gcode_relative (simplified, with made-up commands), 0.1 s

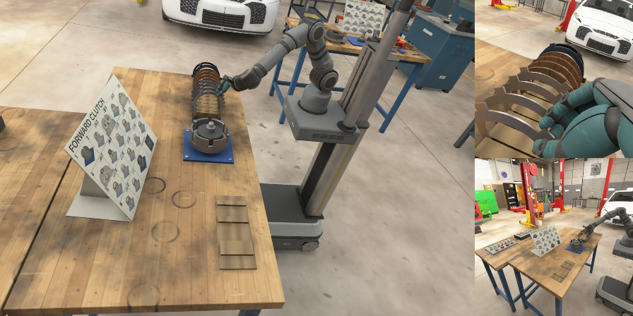R 534 61 1004, 50 -12 -86, -6 -99 11, 10, tips 13 29 104, 20 52 105, 5 51 105. Base. Camera 687 1273 1660, -19 -75 -63, -98 10 17

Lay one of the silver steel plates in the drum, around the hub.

G91 G1 X1.5 Y-0.6 Z-2.3 A0.0 B0.0 C0.0 S11.2
